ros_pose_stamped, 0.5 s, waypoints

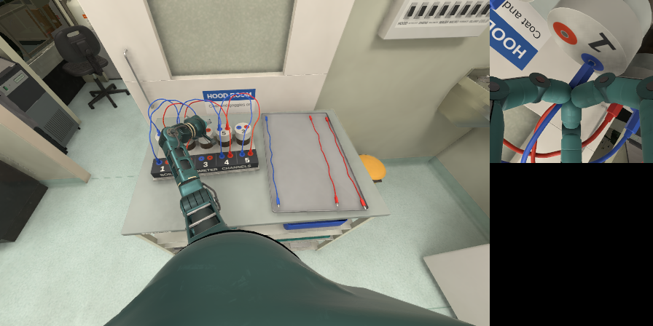R 751 109 992, 79 -1 -61, -16 96 -22, 3, tips 0 -9 138, 8 5 133, -9 5 139. Base. Head -8 54. Camera 99 -11 1571, 58 -8 -81, -14 -99 0
pose: {position: {x: 0.7514, y: 0.1091, z: 0.9922}, orientation: {x: -0.123, y: 0.889, z: -0.064, w: 0.436}}
gripper: {position: 0.0026}
thumb: {thumb_x: 0.0000, thumb_y: -0.0093, thumb_z: 0.1383}
index: {index_x: 0.0081, index_y: 0.0047, index_z: 0.1329}
middle: {middle_x: -0.0087, middle_y: 0.0050, middle_z: 0.1386}
base: {forward: 0.0000, left: 0.0000, turn_left: 0.000}
head: {pan: -0.144, tilt: 0.950}

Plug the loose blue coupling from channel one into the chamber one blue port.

pose: {position: {x: 0.7516, y: 0.1085, z: 0.9723}, orientation: {x: -0.125, y: 0.909, z: -0.058, w: 0.393}}
gripper: {position: 0.0000}
thumb: {thumb_x: 0.0000, thumb_y: 0.0017, thumb_z: 0.1302}
index: {index_x: 0.0035, index_y: 0.0023, index_z: 0.1295}
middle: {middle_x: 0.0052, middle_y: -0.0029, middle_z: 0.1266}
